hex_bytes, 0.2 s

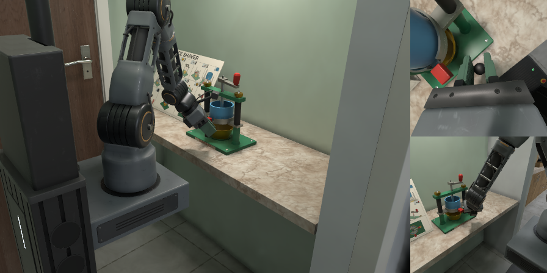R 27 504 1212, 65 76 8, 11 0 -99, 23. Base. Camera 591, 1 40 92, 100 -2 0

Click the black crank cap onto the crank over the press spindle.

98675E69F8F07FB6E6FF8800800800
